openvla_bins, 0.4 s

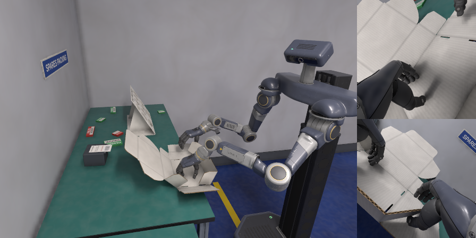R 50 171 1397, -39 90 19, -83 -25 -50, 49, tips 15 14 124, 21 78 125, 4 78 125, -12 79 122, -27 81 109. L 50 285 1201, -1 93 38, 96 11 -24, 45, tips 14 -17 125, 21 -77 125, 4 -77 125, -13 -77 121, -28 -79 109. Base. Camera 1552, 1 -93 -38

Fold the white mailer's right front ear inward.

124 144 81 142 141 100 124 128 129 128 128 128 128 128 128 128 128 128 128 128 128 128 128 128 128 128 128 128 79 129 127 127 128 128 128 128 128 128 128 128 128 128 128 128 128 128 128
